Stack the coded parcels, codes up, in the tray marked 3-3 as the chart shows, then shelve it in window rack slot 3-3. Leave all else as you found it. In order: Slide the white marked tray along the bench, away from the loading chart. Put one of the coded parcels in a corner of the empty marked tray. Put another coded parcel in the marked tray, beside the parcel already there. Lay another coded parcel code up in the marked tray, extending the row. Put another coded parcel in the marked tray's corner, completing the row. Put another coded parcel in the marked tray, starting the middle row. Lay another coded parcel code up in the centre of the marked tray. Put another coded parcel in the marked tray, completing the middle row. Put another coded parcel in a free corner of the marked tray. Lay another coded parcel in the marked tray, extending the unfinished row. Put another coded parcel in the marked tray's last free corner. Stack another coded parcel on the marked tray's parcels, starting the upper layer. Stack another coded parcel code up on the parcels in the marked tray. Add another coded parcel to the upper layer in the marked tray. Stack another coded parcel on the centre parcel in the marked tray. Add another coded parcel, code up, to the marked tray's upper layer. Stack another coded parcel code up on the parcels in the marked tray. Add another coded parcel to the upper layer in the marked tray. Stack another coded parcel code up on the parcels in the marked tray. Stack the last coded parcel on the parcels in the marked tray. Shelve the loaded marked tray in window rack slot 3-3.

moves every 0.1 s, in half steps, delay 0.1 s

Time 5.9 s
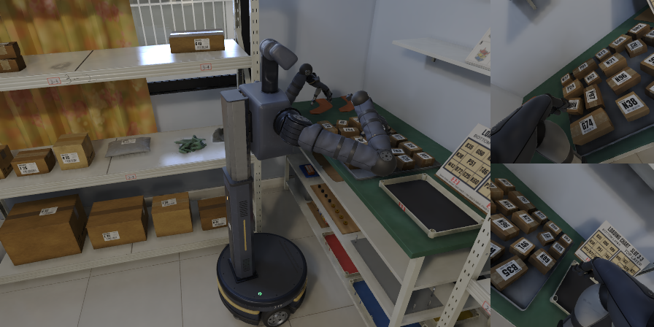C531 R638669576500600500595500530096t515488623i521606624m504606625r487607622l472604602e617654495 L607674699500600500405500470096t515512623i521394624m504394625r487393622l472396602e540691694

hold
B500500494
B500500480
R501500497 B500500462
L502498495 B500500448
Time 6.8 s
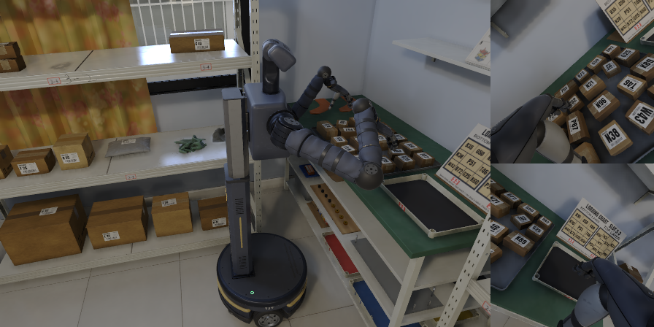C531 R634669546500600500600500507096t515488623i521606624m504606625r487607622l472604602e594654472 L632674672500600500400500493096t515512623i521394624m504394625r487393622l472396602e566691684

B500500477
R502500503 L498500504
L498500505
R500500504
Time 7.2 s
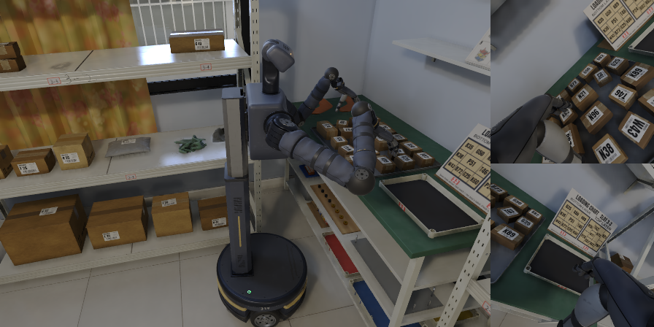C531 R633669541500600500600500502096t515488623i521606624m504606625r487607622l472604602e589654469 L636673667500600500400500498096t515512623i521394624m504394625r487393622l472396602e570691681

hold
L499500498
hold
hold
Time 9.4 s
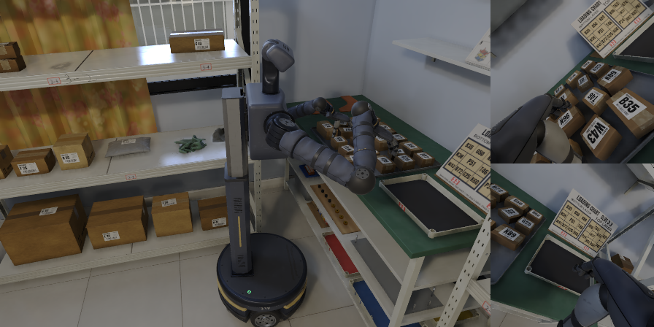C531 R633669542500600500600500503096t515488623i521606624m504606625r487607622l472604602e590654469 L628699645521598500402521497096t515512623i521394624m504394625r487393622l472396602e543693695

R500486500e500486500 L500486500e500486500
R500474500e500472500 L500474500e498472501
R500462500e500464500 L500462500e500462500
R497454499e501458502 L498454501e503458501
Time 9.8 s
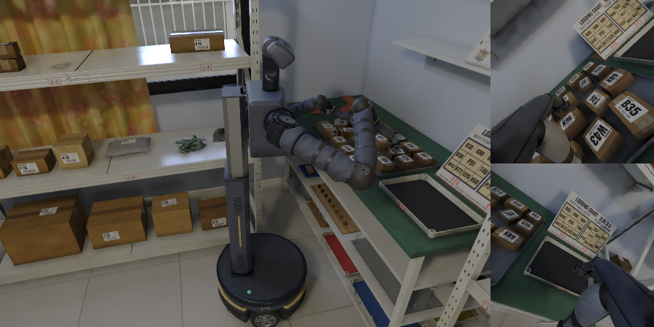C531 R633663542500600500600500503096t515488623i521606624m504606625r487607622l472604602e590649469 L629693645521598500402521497096t515512623i521394624m504394625r487393622l472396602e543687695

R498448501e503454501 L500448500e507456501
R500454500e503456501 L500454500e504458500
R500460500e500460500 L500460500e500462500
R500464500e499462498 L500464500e497462499
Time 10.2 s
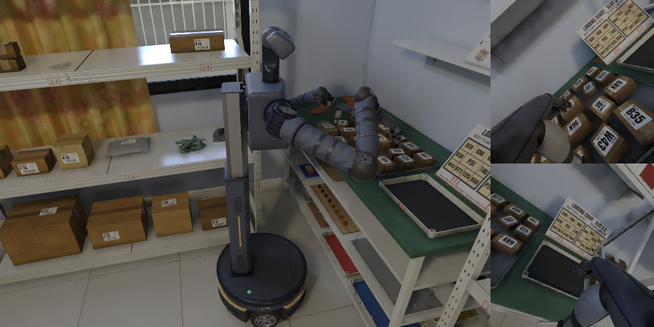C531 R633654542500600500600500503096t515488623i521606624m504606625r487607622l472604602e590641470 L629684645521598500402521497096t515512623i521394624m504394625r487393622l472396602e544680695

R500462500e500462500 L500464500e497460499
R500460500e500460500 L500462500e498460501
R500460500e500460500 L500460500e500460500
R500460500e499460498 L500460500e500460500
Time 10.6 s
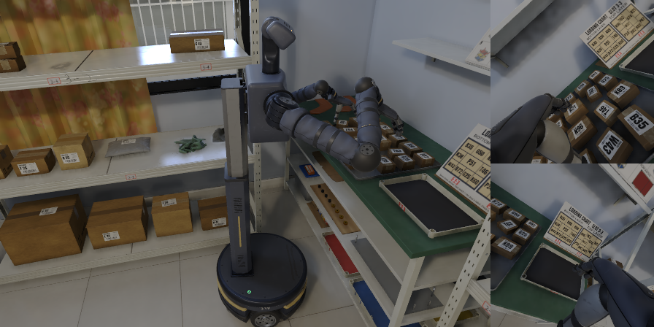C531 R633644542500600500600500503096t515488623i521606624m504606625r487607622l472604602e590630470 L629674645521598500402521497096t515512623i521394624m504394625r487393622l472396602e544669695

R500458500e500460500 L499458498e500460500
R500458500e500460500 L499458498e500460500
R500462500e499460498 L500460500e500460500
R500464500e499462498 L500462500e498460501
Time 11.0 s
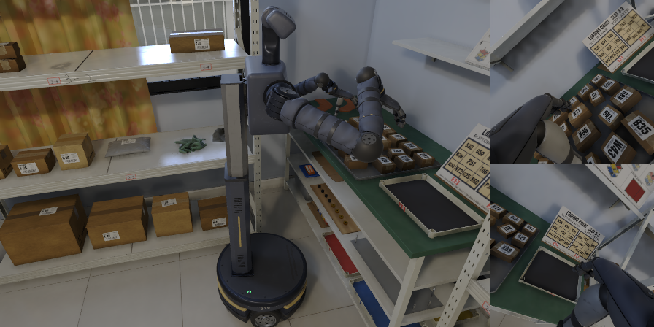C531 R633635542500600500600500503096t515488623i521606624m504606625r487607622l472604602e590621470 L629665645521598500402521497096t515512623i521394624m504394625r487393622l472396602e544660695

R500462500e499462498 L500462500e497460499
R498466501e497462499 L500468500e493462499
R497478499e496472498 L498478501e493470499
R499492498 Le496486500
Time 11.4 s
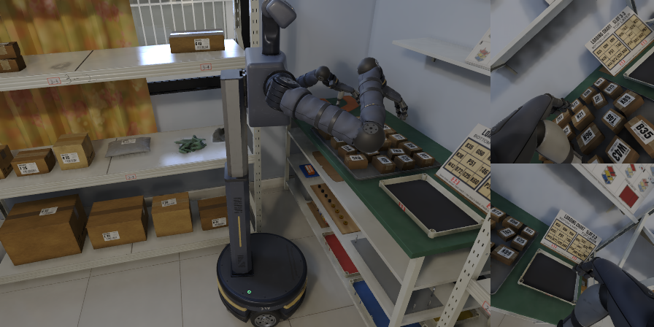C531 R633629542500600500600500503096t515488623i521606624m504606625r487607622l472604602e590614470 L629658645521598500402521497096t515512623i521394624m504394625r487393622l472396602e543653695

L500498500
hold
hold
hold
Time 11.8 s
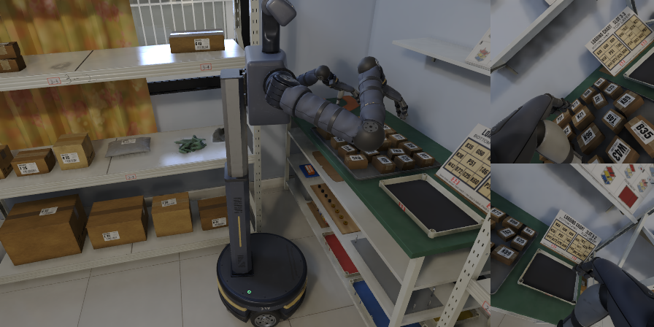C531 R633628542500600500600500503096t515488623i521606624m504606625r487607622l472604602e589613469 L629658645520598500402520497096t515512623i521394624m504394625r487393622l472396602e543652695

hold
R498500504503500501500
R496504509509500504500
R491512521517502509500
R486516531527504515500e494512497
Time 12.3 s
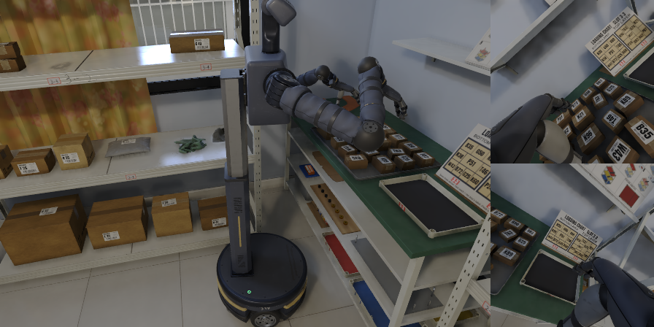C531 R632629544498600505600502502096t515488623i521606624m504606625r487607622l472604602e589615469 L628658645521598500402521497096t515512623i521394624m504394625r487393622l472396602e543652695

R478518542535506521500e491518496
R471518551546508529500e486524496
R467514560555512536500e483530494
R462504563561518543500e479536496
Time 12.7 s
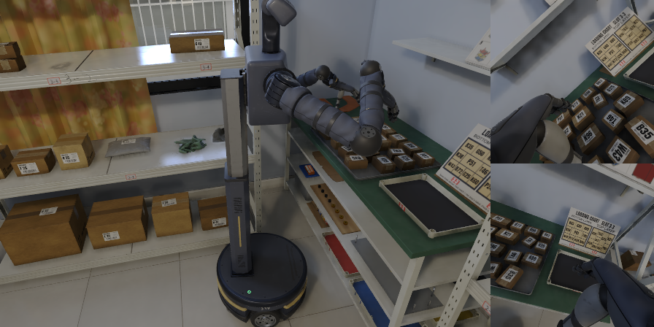C531 R626633555481592535598521501096t515488623i521606624m504606625r487607622l472604602e586620468 L628658645521598500402521497096t515512623i521394624m504394625r487393622l472396602e543652695

R460492567569524553500e475540496
R461476566573528564500e472542495
R468458557577532576500e469540494
R482444545581538585500e461544492
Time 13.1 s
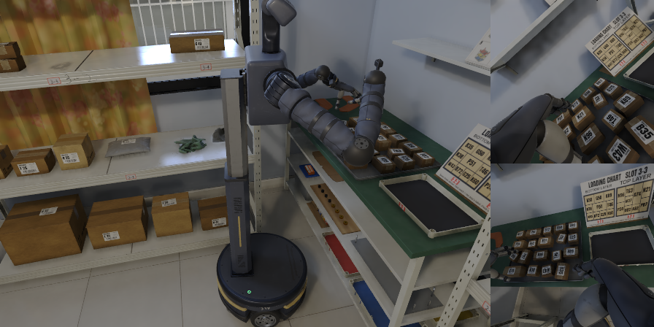C531 R617628571460546579580560505096t515488623i521606624m504606625r487607622l472604602e580628468 L628658645521598500402521497096t515512623i521394624m504394625r487393622l472396602e543652695

R499432526582542596500e457546492
R521426504583542605500e452544493
R545428479583542614500e449540492
R568440454584540620500e447538491
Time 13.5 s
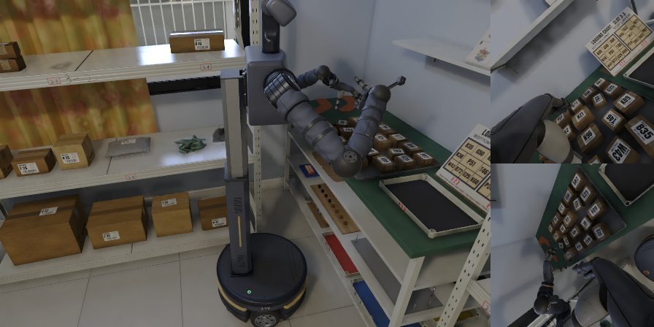C531 R618612577479474594533589531096t515488623i521606624m504606625r487607622l472604602e573636466 L628658645521598500402521497096t515512623i521394624m504394625r487393622l472396602e543652695

R586462428586538624500e443536493
R598488405587536625500
R601520390587534625500
R595552379590532622500
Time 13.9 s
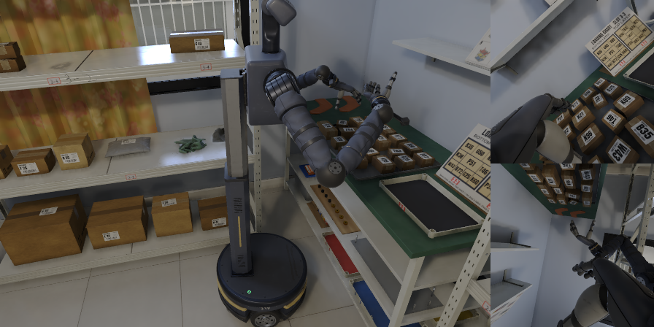C531 R642602557562439550472542586096t515488623i521606624m504606625r487607622l472604602e558644464 L628658645521598500402521497096t515512623i521394624m504394625r487393622l472396602e543652695

R582578373591532616500
R566602373590532610500
R547618379587534600500
R525626389582536592500
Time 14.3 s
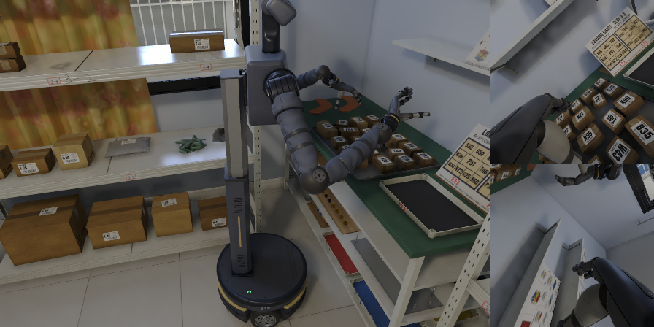C531 R659620531599489508489466593096t515488623i521606624m504606625r487607622l472604602e548647463 L628658645521598500402521497096t515512623i521394624m504394625r487393622l472396602e543652695

R504626401577536583500
R490620414572534574500
R479612427564534565500
R471598441554532554500e468498495
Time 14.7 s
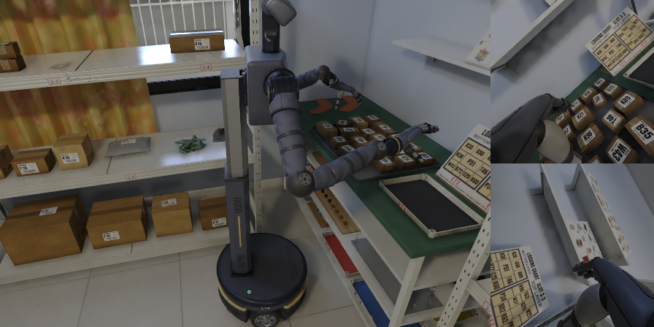C531 R660653506582558497552430549096t515488623i521606624m504606625r487607622l472604602e535649462 L628658645521598500402521497096t515512623i521394624m504394625r487393622l472396602e543652695

R470582455545528546500
R471564466535524538500
R475550475526520529500
R481532483517514518500
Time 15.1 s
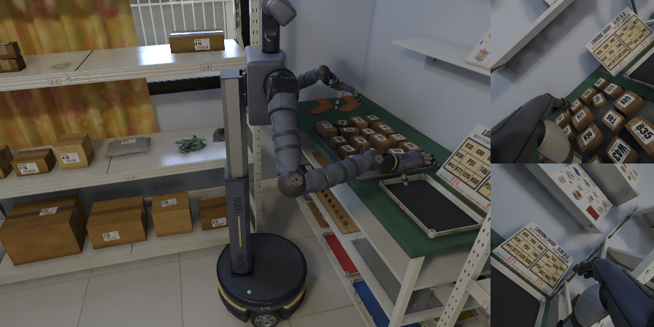C531 R653671497558581506580441514096t515488623i521606624m504606625r487607622l472604602e530648461 L628658645521598500402521497096t515512623i521394624m504394625r487393622l472396602e543652695

R491516492509506508500
R499504498502502503500
R500500500
hold
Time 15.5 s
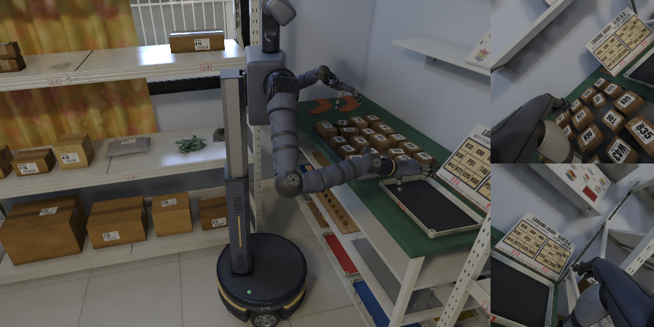C531 R651675495553584508584446506096t515488623i521606624m504606625r487607622l472604602e529648461 L628658645521598500402521497096t515512623i521394624m504394625r487393622l472396602e543652695

hold
B502500502
B512500512
B528501528
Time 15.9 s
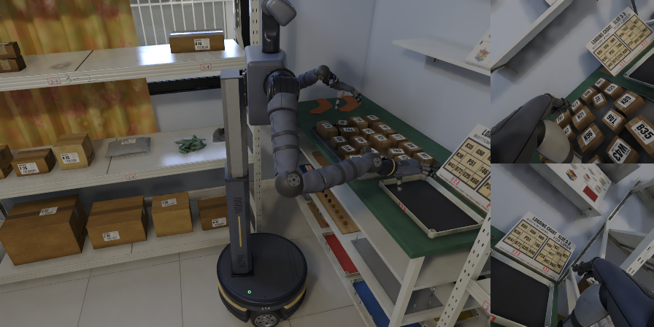C531 R652674497554584509584446507096t515488623i521606624m504606625r487607622l472604602e533649461 L628657646521598501402521496096t515512623i521394624m504394625r487393622l472396602e543652695

R511504503 L509504504 B541502541
B546502545
B543502541
B533501532
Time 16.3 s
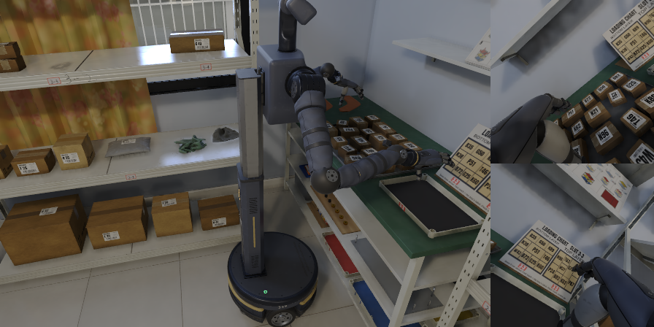C531 R684675519551585515583447518096t515488623i521606624m504606625r487607622l472604602e567649467 L640659664520598503403520483096t515512623i521394624m504394625r487393622l472396602e546652700

B517500516
R483492494 L484492493 B504500500
L486492492 B498500488
B498500478
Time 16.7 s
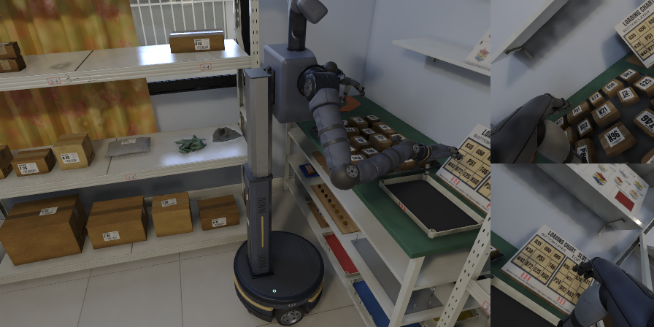C531 R688675523551584516582446520096t515488623i521606624m504606625r487607622l472604602e575649469 L641658667520598503404520481096t515512623i521394624m504394625r487393622l472396602e548652702

R503502498 B500500469
L510504501 B501500460
B501500452
B501500444
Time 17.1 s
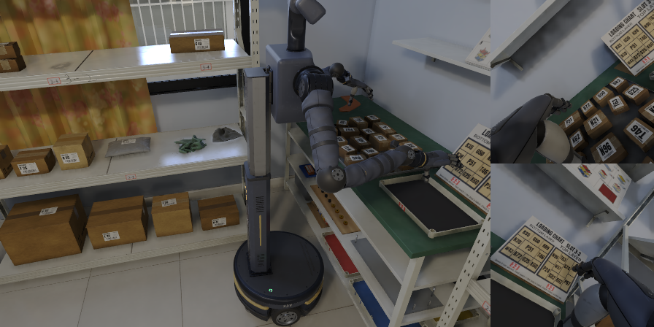C531 R679675504553584510584446510096t515488623i521606624m504606625r487607622l472604602e559648464 L652658653520598501402520493096t515512623i521394624m504394625r487393622l472396602e563652699

B500500438
R496498498 B500500432
R499500498 L499500498 B500500428
B501500424
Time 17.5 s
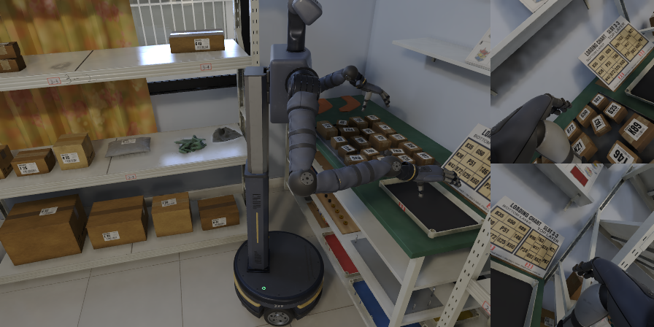C531 R662674479554584500584446495096t515488623i521606624m504606625r487607622l472604602e541648462 L661658631520598498403521511096t515512623i521394624m504394625r487393622l472396602e581652693

R500500500 L502500499 B501500422
B501500421
B500500422
B500500424
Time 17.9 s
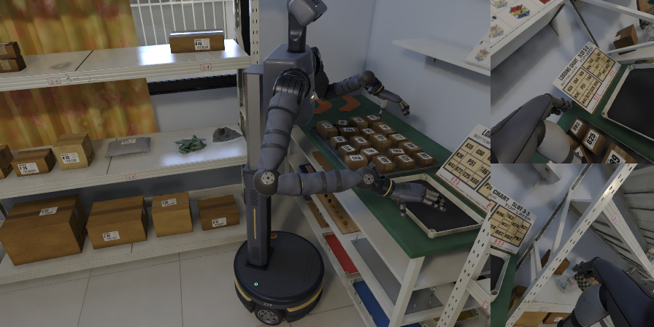C531 R634675452552584487580446475096t515488623i521606624m504606625r487607622l472604602e512648464 L670658599519598493408520534096t515512623i521394624m504394625r487393622l472396602e606652679

B501500427
B501500431
B500500436
B500500443
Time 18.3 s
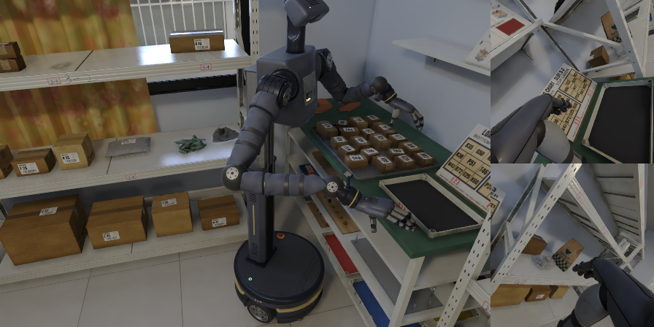C531 R599675432548584475572446456096t515488623i521606624m504606625r487607622l472604602e481648475 L670658566517598488419520555096t515512623i521394624m504394625r487393622l472396602e630652656

B501500450
L499500503 B501500458
R503500501 B500500467
B500500477
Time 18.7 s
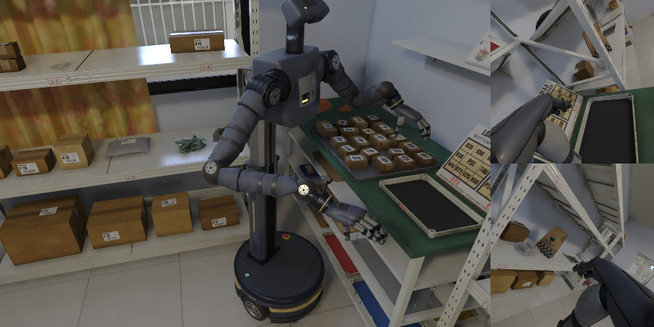C531 R579675425544584469565446447096t515488623i521606624m504606625r487607622l472604602e468648484 L667658548515598486427520566096t515512623i521394624m504394625r487393622l472396602e639652643

L500500504 B500500487
R504498502
hold
hold
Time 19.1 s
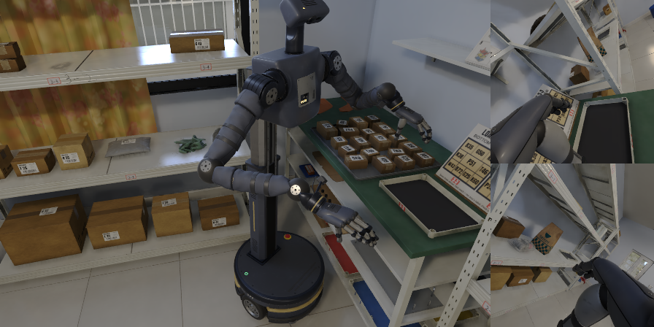C531 R576674424543584468564446445096t515488623i521606624m504606625r487607622l472604602e466649485 L666658545515598486429521567096t515512623i521394624m504394625r487393622l472396602e641652641

hold
hold
hold
L498514492501492502500t500495501i500505501m500506500r500506500l500504502
L498530485502482503500t500489501i500512501m500512500r500512500l500509505
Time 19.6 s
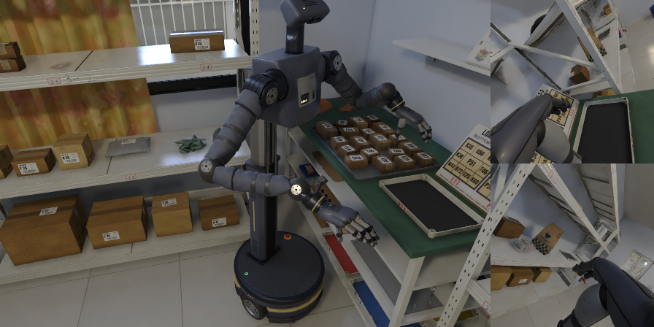C531 R576674424543584468564446445096t515488623i521606624m504606625r487607622l472604602e466649485 L666658545515598486428520567096t515512623i521394624m504394625r487393622l472396602e640653640

L500546475501474506500t500489501i500513501m500512500r500512500l500508504
L498556469501468506500t500487500i500512500m500512500r500512500l500506503
L497562467502466508500t500488500i500511500m500512500r500512500l501508503
L497564467502464508500t500488500i500511500m500512500r500512500l501508503
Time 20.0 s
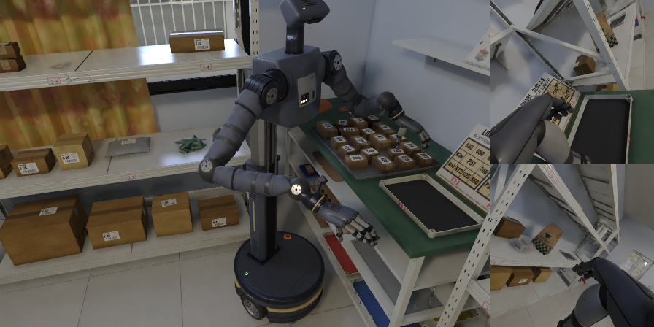C531 R576674424543584468564446445096t515488623i521606624m504606625r487607622l472604602e466649485 L665669540513599490415516550073t515497624i521410626m504409625r488409622l472405607e634662628

L497566467504464507500t500487500i500511500m500512500r500512500l500510502
L497568467504464507500t500489500i500511500m500512500r500512500l500513500
L497570467502464508500t500490500i500511500m500512500r500512500
L497570467501464506500t500492500i500506500m500505500r500505500l500509499
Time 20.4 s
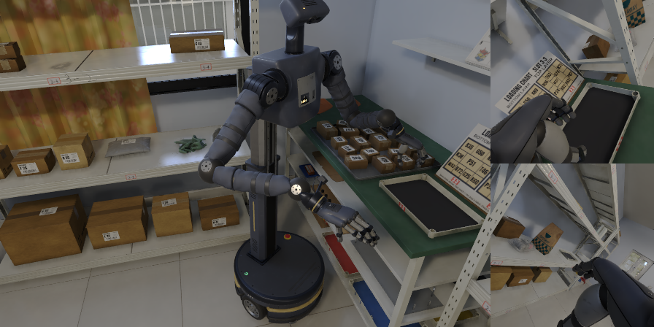C531 R576674424543584468564446445096t515488623i521606624m504606625r487607622l472604602e466649485 L665682533509599495405510528047t515484624i521423626m504422625r488422622l473417610e628667618

L497572467501464506500t500498500i500504500m500504500r500504500l500505500e471514441
L497572467502464508500t500497500i500502500l500505500e474508439
L498570469504466507500t500498499i500503499
L500564472503468505500t501489498i500507499m500504499
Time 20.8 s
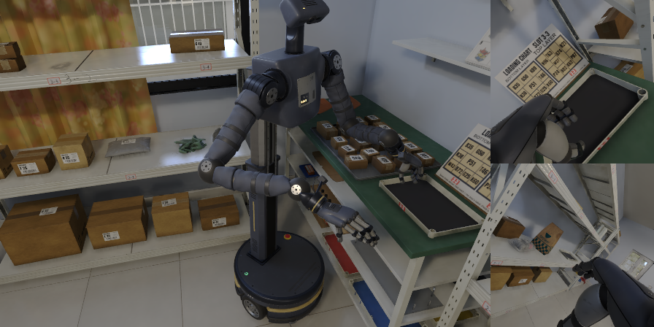C531 R576674424543584468564446445096t515488623i521606624m504606625r487607622l472604602e466649485 L664699526504600498400504500034t515478624i521430626m504430625r488429622l473427609e621671604

L499550478500476504500t500497500i500502500m500501500
L498534485499484503500t500493498i500503499m500502499
L500518496501492502500t499505501i500496500m500498500
L500504500
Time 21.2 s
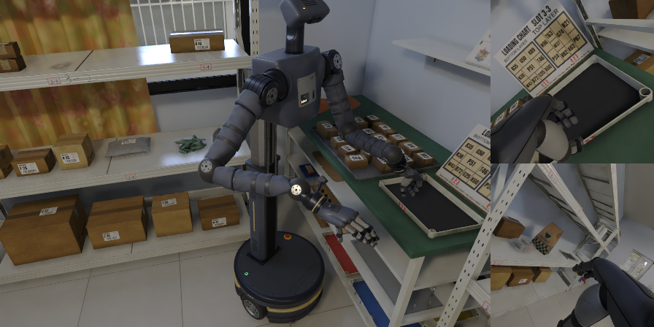C531 R576674424543584468564446445096t515488623i521606624m504606625r487607622l472604602e466649485 L664710521500600500402500482024t516472624i521434625m504432625r488430622l473428609e617671594

hold
hold
L503516501
L503532501
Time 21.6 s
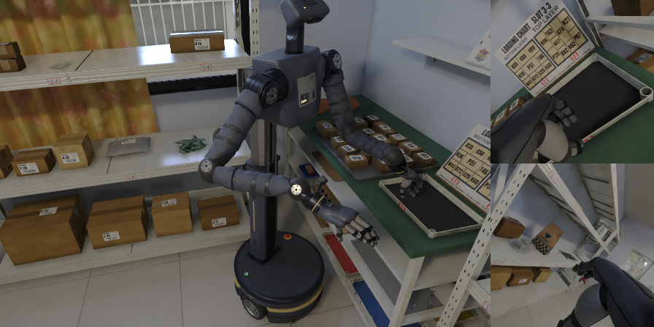C531 R576674424543584468564446445096t515488623i521606624m504606625r487607622l472604602e466648485 L664711521500600500402500481031t515476624i521431625m504430625r488430622l473428609e617671594

L503542501
L501546502
L500548500
L500544500
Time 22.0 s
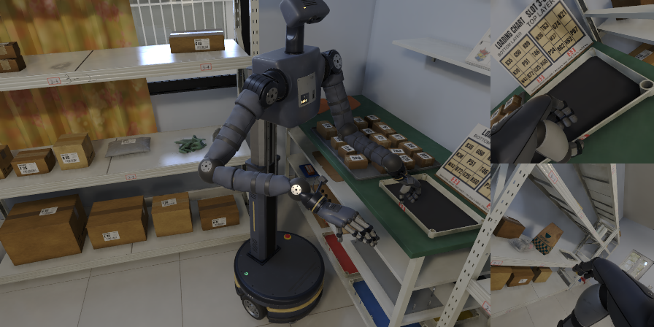C531 R576674424543584468564446445096t515488623i521606624m504606625r487607622l472604602e466648485 L664721521500600501402500481031t515476624i521431625m504430625r488430622l473428609e615671593

L500536500
L498528501
L500514500
hold
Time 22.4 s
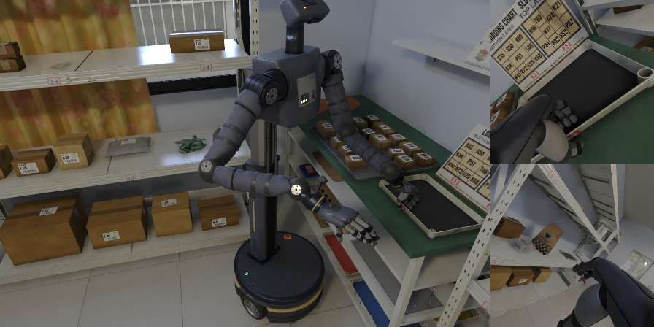C531 R576674424543584468564446445096t515488623i521606624m504606625r487607622l472604602e466648485 L664728521500600501402500481031t515476624i521431625m504430625r488430622l473428609e614672593

hold
L500500500t500496500i500502500m500503500r500504500l500504500
Lt500495500i500503500m500504500r500505500l500505500
Lt500495500r500505500l500505500
Lt500496500i500503500m500504500r500505500l500505500
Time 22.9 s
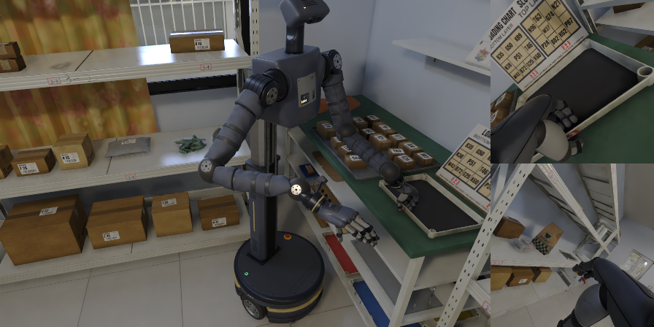C531 R576674424543584468564446445096t515488623i521606624m504606625r487607622l472604602e466648485 L664728521500600500402500481025t515472624i521433625m504433625r488434622l472432609e614672593

Lt500496500i500503500m500504500r500505500l500505500
Lt500496500i500503500m500504500r500505500l500505500
Lt500496500i500503500m500504500r500505500l500504500
Lt500496500i500503500m500504500r500505500l500505500
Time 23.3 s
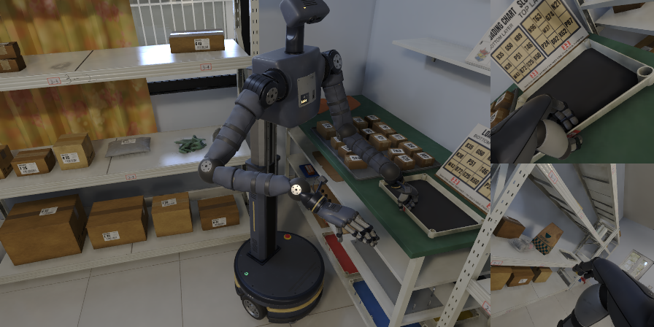C531 R576674424543584468564446445096t515488623i521606624m504606625r487607622l472604602e466648485 L664728521500600500402500481016t515468624i521436625m504438625r488440622l472438609e614672593

Lt500496500i500503500m500504500r500505500l500505500
Lt500496500i500503500m500504500r500505500l500505500
Lt500496500i500503500m500504500r500505500l500505500
Lt500496500i500504500m500504500r500504500
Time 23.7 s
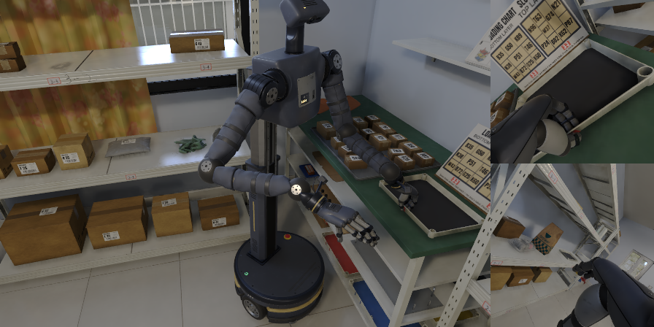C531 R576674424543584468564446445096t515488623i521606624m504606625r487607622l472604602e466648485 L664728521500600500402500481007t515463624i521440625m504443625r488446622l472444609e614672593

Lt500496500m500504500r500501500
Lt500500499i500504500m500504500
L500500500500498500500t500501499i500504500m500504500
Lm500499500
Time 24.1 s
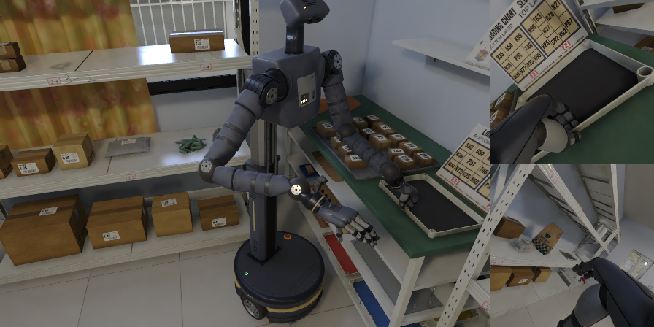C531 R576674424543584468564446445096t515488623i521606624m504606625r487607622l472604602e466648485 L664728521500600500402500481002t515462625i521444625m504446626r487447622l472447609e614671593

Li500504500m500499500
Lt501493498i500502499m500502499r500502499l500503500
Lt502479492i499509496m500508497r501504498
Lt504466483i499516492m501511495r501505498
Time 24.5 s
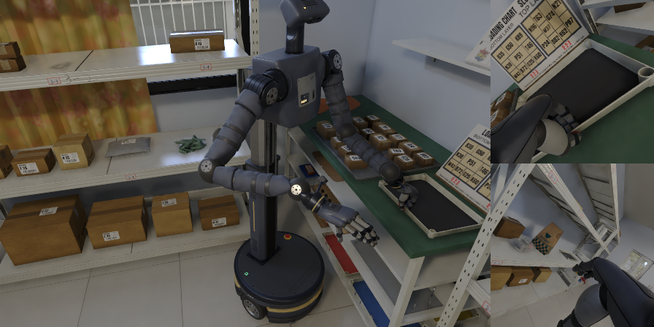C531 R576674424543584468564446445096t515488623i521606624m504606625r487607622l472604602e466648485 L664728521500600500402500480002t515463624i521447625m504446625r487447622l472447609e614671593

L498498501t505463480i499518491m501511494r501506498
L492498498500502500500m501512494l501502499e505500504
L481498495
L472498491500502500500i499519491r501506497
